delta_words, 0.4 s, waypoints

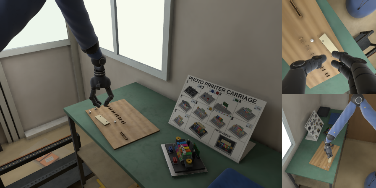R -228 622 1054, -3 100 0, -100 -3 4, 13, tips 0 -19 176, 15 17 178, -15 17 178. Base. Camera 736, 0 47 88, 100 1 0

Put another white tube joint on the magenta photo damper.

R left 91 down 45 away 64 tipleft 1 close 1t500500500i500500500m500500500 B500500500
